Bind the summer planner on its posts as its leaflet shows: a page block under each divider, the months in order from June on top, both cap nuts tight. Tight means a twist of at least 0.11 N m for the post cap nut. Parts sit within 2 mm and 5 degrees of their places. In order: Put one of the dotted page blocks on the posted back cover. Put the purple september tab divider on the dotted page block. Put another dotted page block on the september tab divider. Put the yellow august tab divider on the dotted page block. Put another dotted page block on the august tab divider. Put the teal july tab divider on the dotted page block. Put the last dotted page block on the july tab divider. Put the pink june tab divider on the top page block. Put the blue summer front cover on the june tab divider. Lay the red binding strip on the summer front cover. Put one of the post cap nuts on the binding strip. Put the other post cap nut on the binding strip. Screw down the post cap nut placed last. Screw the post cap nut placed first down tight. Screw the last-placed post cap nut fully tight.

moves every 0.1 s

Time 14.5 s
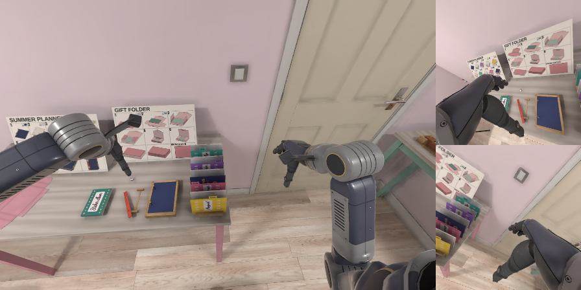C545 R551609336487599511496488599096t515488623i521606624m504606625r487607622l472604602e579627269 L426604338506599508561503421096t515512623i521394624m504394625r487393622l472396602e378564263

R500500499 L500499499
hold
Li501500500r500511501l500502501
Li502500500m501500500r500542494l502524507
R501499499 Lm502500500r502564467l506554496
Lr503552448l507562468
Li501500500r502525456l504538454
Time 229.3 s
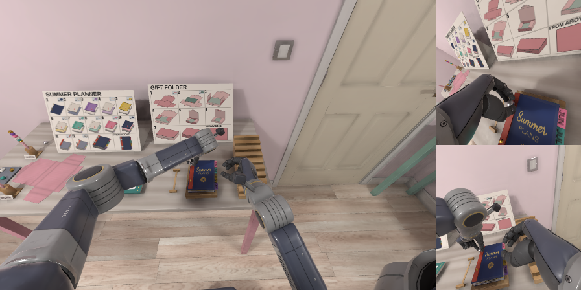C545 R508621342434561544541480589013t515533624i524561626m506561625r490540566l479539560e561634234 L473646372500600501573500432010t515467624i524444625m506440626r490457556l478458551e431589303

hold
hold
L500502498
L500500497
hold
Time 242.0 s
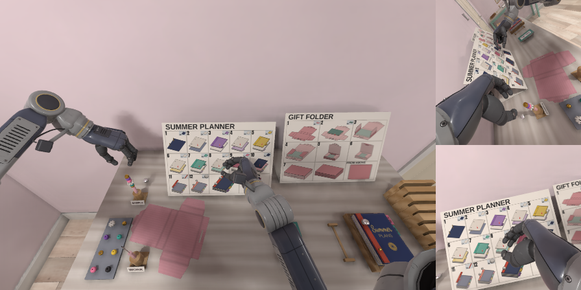C545 R508621342434561544541480589013t515533624i524561626m506561625r490540566l479539560e561634234 L422612343500600500401500488032t515477624i524430625m507429626r490459566l479461560e382574269

L501504513500502500500
L501508526500505500500
L501513531500506501500
L502519529500505501500
L502528520500504501500e520504522
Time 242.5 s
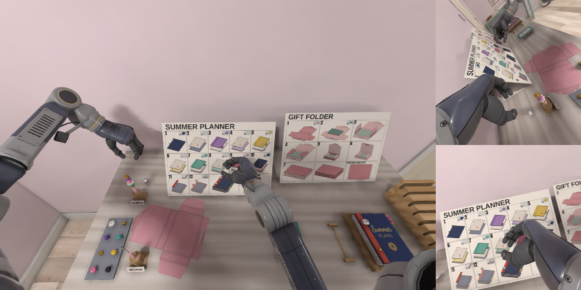C545 R508621342434562544541480589013t515533624i524561626m506561625r490540566l479539560e561634234 L422618356500600500400500495032t515477624i524430625m507429626r490459566l479461560e391574283

L501535510e514509513
L500538503
L500540500501500500500
L501541499
L501541498
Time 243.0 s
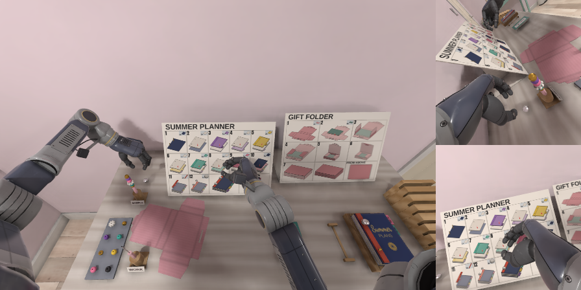C545 R508621342434561544541480589013t515533624i524561626m506561625r490540566l479539560e561634234 L422640359500600500400500497032t515477624i524430625m507429626r490459566l479461560e397582286

L501535498
L501528498e508508504
L501521499
L501516499
L501509499
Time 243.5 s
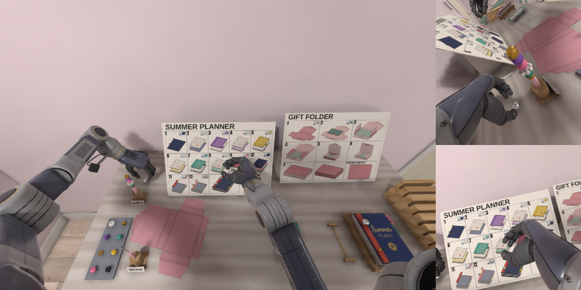C545 R508621342434561544541480589013t515533624i524561626m506561625r490540566l479539560e561634234 L422656358500600500400500497032t515477624i524429625m507429626r490459566l479461560e401588288

L500504499
hold
hold
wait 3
L501503499
L502506500
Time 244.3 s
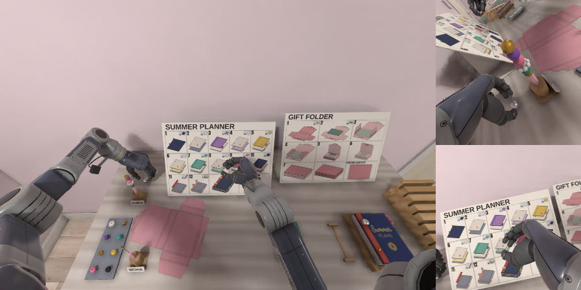C545 R508621342434561544541480589013t515533624i524561626m506561625r490540566l479539560e561634234 L422658359500600500400500497032t515477624i524430625m507429626r490459566l479461560e402588288

L502507500500501500500
L501506499
L501505499
L500505499
hold
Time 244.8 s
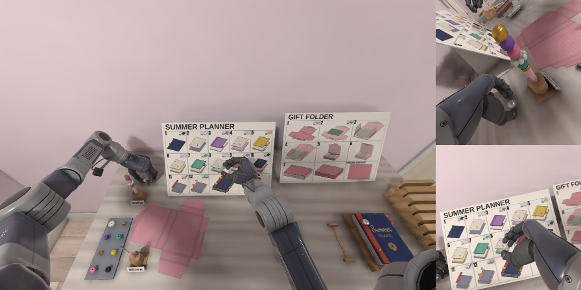C545 R508621342434561544541480589013t515533624i524561626m506561625r490540566l479539560e561634234 L422661359500600500400500498032t515477624i524430625m507429626r490459566l479461560e405590290

hold
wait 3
Lt500495500i500504500m500506500
hold
Lt500495500i500504500m500506500
Lt500495500i500504500m500506500
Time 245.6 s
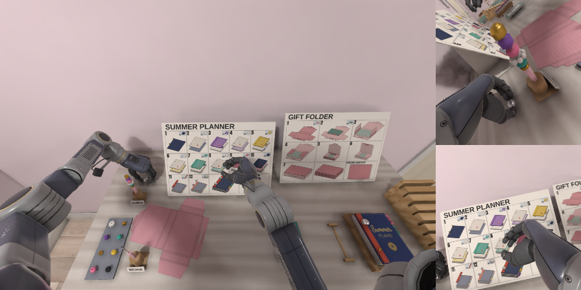C545 R508621342434561544541480589013t515533624i524561626m506561625r490540566l479539560e561634234 L422662359500600500400500498022t515472625i524434625m507436626r490459566l479461560e405590290

Lt500495500i500504500m500506500
Lt500495500i500505500m500506500
Lt500495499i500505500m500506499
Lt500500499i500505500m500501499
Li500505500
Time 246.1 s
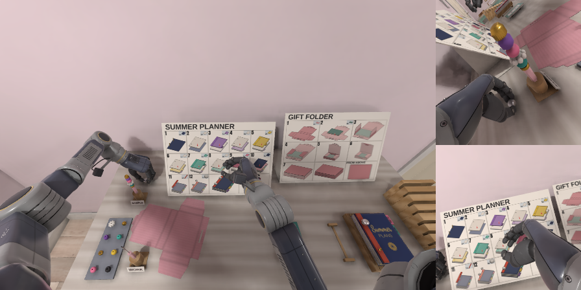C545 R508621342434561544541480589013t515533624i524561626m506561625r490540566l479539560e561634234 L422662359500600500400500498014t515470624i524440625m507440626r490459566l479461560e405590290

Li500503500
Lt500493499i499500499m499504499r500500499
Lt501489498i499501499m499506499r500500497l500500498
Li499502499l501500497
Lm500505498r500500497
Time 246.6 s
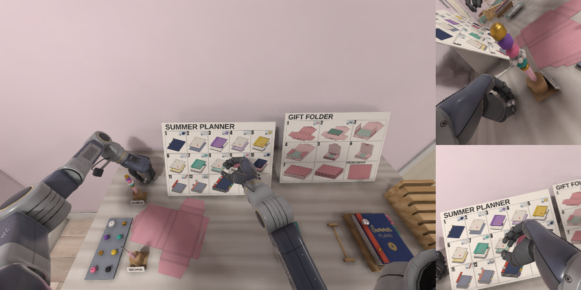C545 R508621342434561544541480589013t515533624i524561626m506561625r490540566l479539560e561634234 L422662359500600500400500498012t516468624i524440625m506441626r490460564l479461557e405590290

L501498499t500492498i499504499r500500497l501499497
L501495499r500500497
L501489499r500500497l500500498
L501482498r500500497l500500498
L501474498
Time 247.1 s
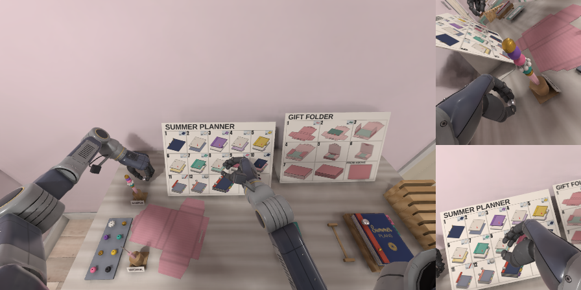C545 R508621342434561544541480589013t515533624i524561626m506561625r490540566l479539560e561634234 L422656359500600500400500498012t516468624i523441625m506441626r490460560l479460554e403588288

L501466499t499492498r500499497l500499498
L501461499e488483497
L501458498e488480498
L501457499r500499499l500499499
L501457499
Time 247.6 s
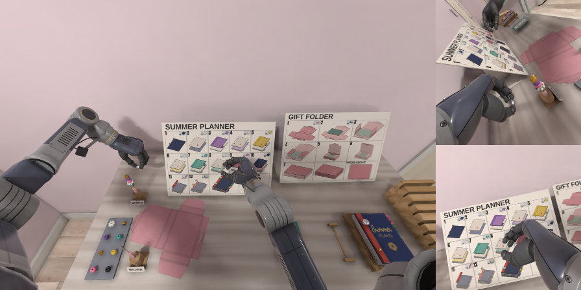C545 R508621342434561544541480589013t515533624i524561626m506561625r490540566l479539560e561634234 L422634359500600500400500498012t515468624i523441625m506441626r490458557l478459552e396580286

L500458498
L500459496r499499499l500499499e494481499
L502461490e490481494
L502466482
L501476482t500491497
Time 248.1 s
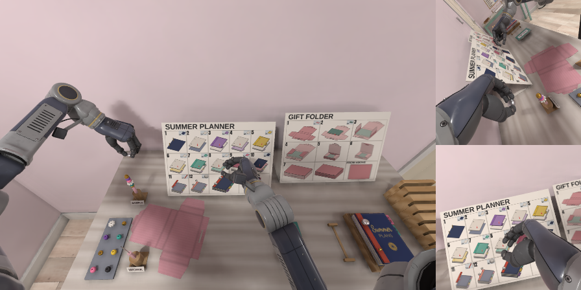C545 R508621342434561544541480589013t515533624i524561626m506561625r490540566l479539560e561634234 L422613354500600500400500498012t515468624i523441625m506441626r490458556l478458551e390571282

L501489490t500489497i500504499m500505498
Lm500506498
Li499505498
L501500500i499505498
B499498500
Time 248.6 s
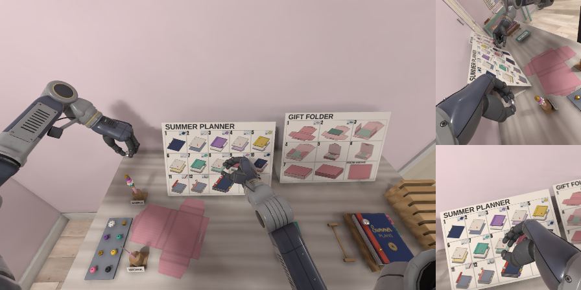C545 R508621342434561544541480589013t515533624i524561626m506561625r490540566l479539560e561634234 L423612352500600500400500498011t515468624i524441625m507441626r490457556l478458551e389570281

B497494500
Lt499492498i499503499m500505498 B494488500
B491481500
B489475500
Li500502499 B486469500
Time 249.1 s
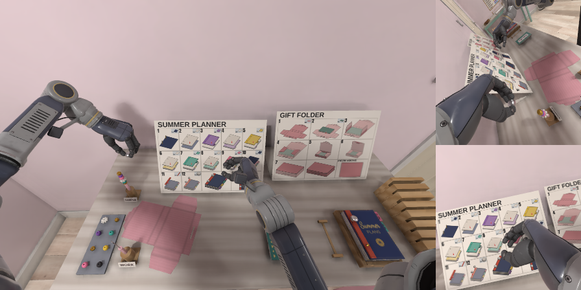C545 R509621342434561544541480589013t515533624i524561626m506561625r490540566l479539560e560634234 L423612352500600500400500498012t514468625i523441625m507441626r490457556l478458551e388570281

B483464499
B480458499
B478454499
B476450500
B475446500
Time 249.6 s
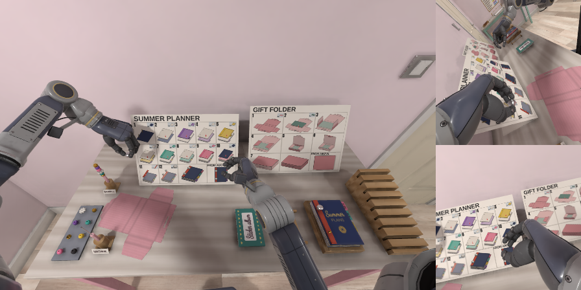C545 R508621342434561544541480589013t515533624i524561626m506561625r490540566l479539560e558634235 L423612352500600500400500498012t514468624i524441625m507441626r490457556l478458551e386570282

Lt501491497i499503499m499505497 B473442499
B472440499
Lt501490497m499506497 B471438499
B470437499
B470436499
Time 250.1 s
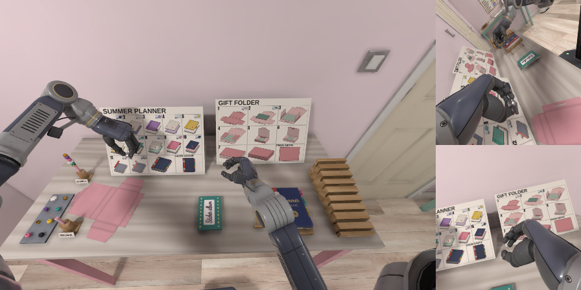C545 R508621342434561544541480589013t515533624i524561626m506561625r490540566l479539560e557634235 L423612352500600500400500498012t515468624i524441625m506441625r490457556l478458551e385570282

B470436500
B470436500
B471438499
B472440499
B473442499
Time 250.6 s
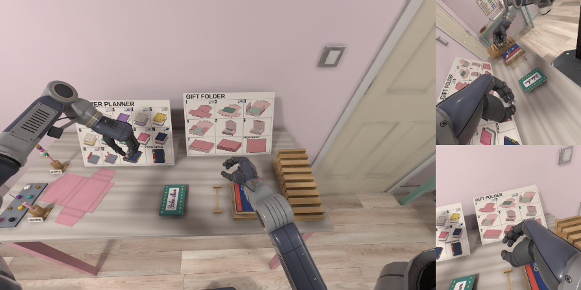C545 R508621342434561544541480589013t515533624i524561626m506561625r490540566l479539560e557634235 L422612353500600500400500498012t515468624i524441625m506441625r490457556l478458551e385570282

B474445500
B476450500
B478454499
B480458499
B483463500
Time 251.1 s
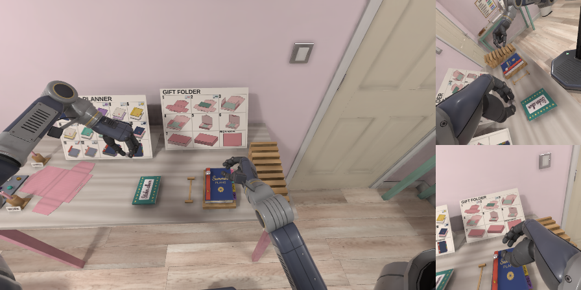C545 R508621342434561544541480589013t515533624i524561626m506561625r490540566l479539560e558634235 L422612353500600500400500498012t515468624i524441625m506441625r490457556l478458551e386570282

B486469500
B488475500
B491481500
B494487500
B497494500
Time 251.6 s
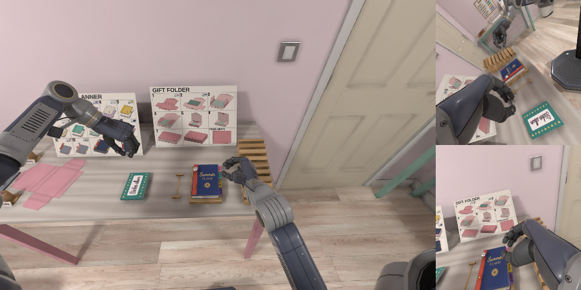C545 R508621342434561544541480589013t515533624i524561626m506561625r490540566l479539560e560634234 L422612353500600500400500498012t515468624i524441625m506441625r490457556l478458551e388570281

hold
hold
L510504497500492500500
L522507495500485500500
L527508494500482500500
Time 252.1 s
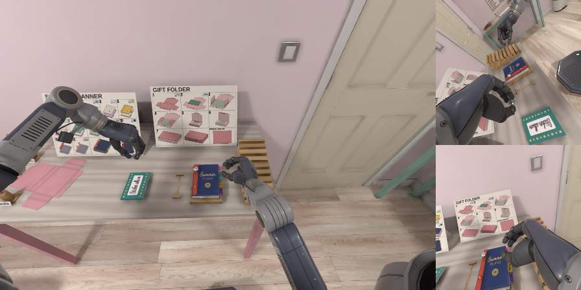C545 R508621342434561544541480589013t515533624i524561626m506561625r490540566l479539560e561634234 L428615352500600500401500483012t515468624i524441625m506441625r490458556l478458551e388573278

L527508494500482500500
L526509494501482500500e493505487
L525509495501482500500
L525508495500482500500
L526508495500482500500t499489497i499504499
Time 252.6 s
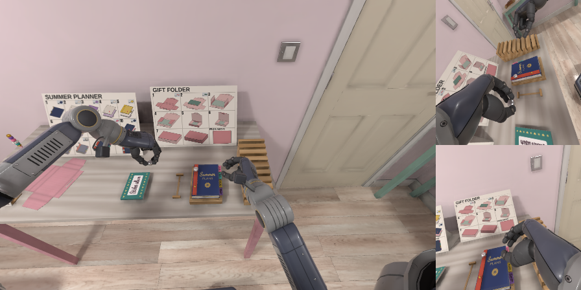C545 R508621342434561544541480589013t515533624i524561626m506561625r490540566l479539560e561634234 L442620349499600500413499451012t515468624i524441625m506441625r490458556l478458551e384576271

L526509495500482500500
L526509494501482499500
L525508494501483499500t500490497e500496502
L525508494500483500500
L526509495500482500500
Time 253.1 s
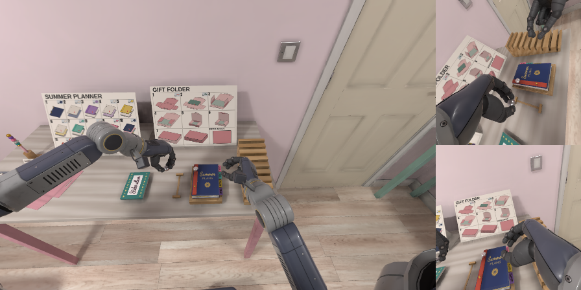C545 R508620342434561544541480589013t515533624i524561626m506561625r490540566l479539560e561634234 L456625347499600500434500425011t514468624i523441625m506441625r490458556l478458551e384575272

L526509495500482500500
L526509495500482500500
L526509494500482500500
L526509495500482500500e515507519
L525511495500482500500e519511520
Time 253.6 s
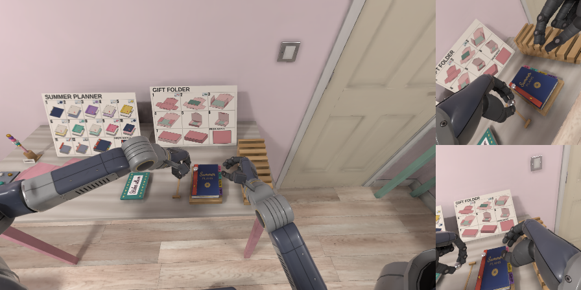C545 R508621342434561544541480589013t515533624i524561626m506561625r490540566l479539560e561634234 L470631345500600500463500407011t514468624i523441625m506441625r490458556l478458551e390577281

L523514496501483500500e520515518
L521518497501486500500e521517516
L515519498500490500500e517515511
L510517499500494500500e512512506
L505511499
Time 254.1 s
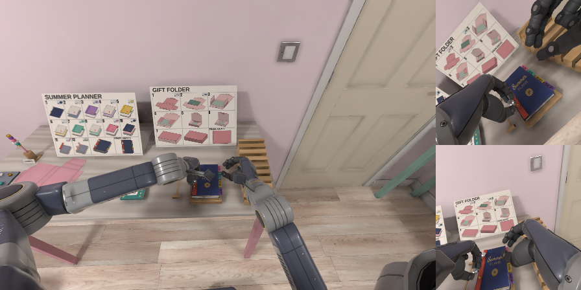C545 R508621342434561544541480589013t515533624i524561626m506561625r490540566l479539560e561634234 L478640344500600500482500402011t514468624i523441625m506441625r490457556l478458551e400585288

L503505499500499500500
L501502499
hold
hold
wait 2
L499503499
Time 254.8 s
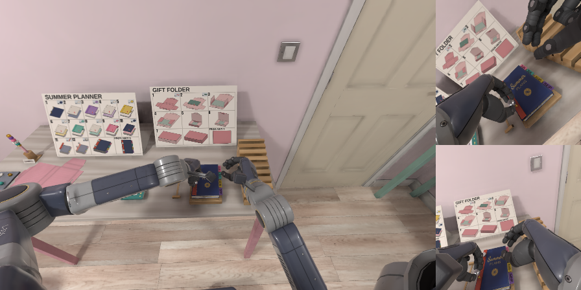C545 R508621342434561544541480589013t515533624i524561626m506561625r490540566l479539560e561634234 L479641344500600500483500402011t514468624i523441625m506441625r490457556l478458551e401586288

L498507499
L498508499
L498508499
hold
L500501499
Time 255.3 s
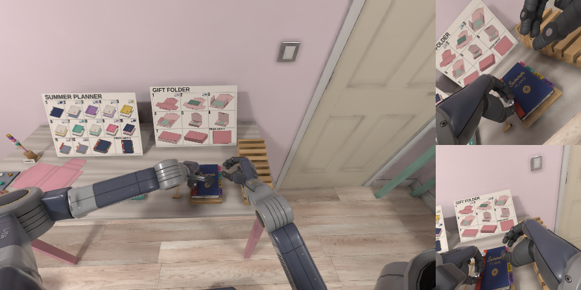C545 R508621342434561544541480589013t515533624i524561626m506561625r490540566l479539560e561634234 L478645344500600500483500402011t514468624i523441625m506441625r490457556l478458551e400589287

hold
Lt501489497i499505498
hold
L500500499
L500502499
L500503499t501493498i500503499m500505498
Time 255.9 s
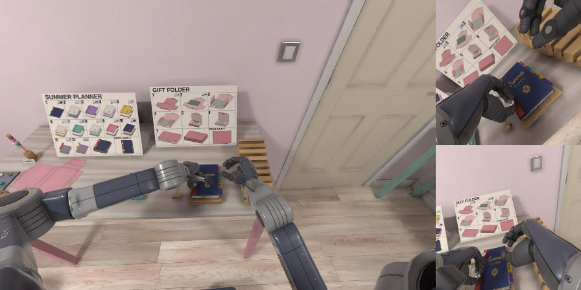C545 R508621342434561544541480589013t515533624i524561626m506561625r490540566l479539560e561634234 L478646344500600500483500402011t514468624i523441625m506441625r490457556l478458551e400589286

L500503499
L500502499
L500502499t500492498
hold
hold
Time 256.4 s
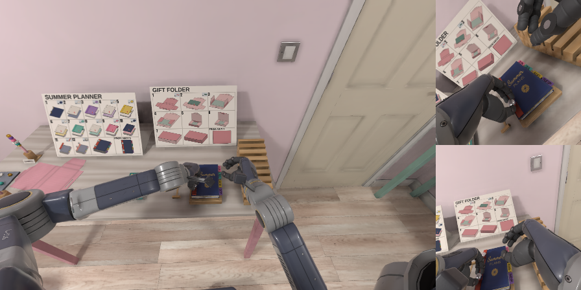C545 R508621342434561544541480589013t515533624i524561626m506561625r490540566l479539560e561634234 L478647344500600500483500402011t515468624i524441625m506442625r490457556l478458551e401590286

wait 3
L500500499
L500501499500503500500
L500501499500520500500e489484498
L501501498500538500500
L500500498500539499500t499491498i499505499
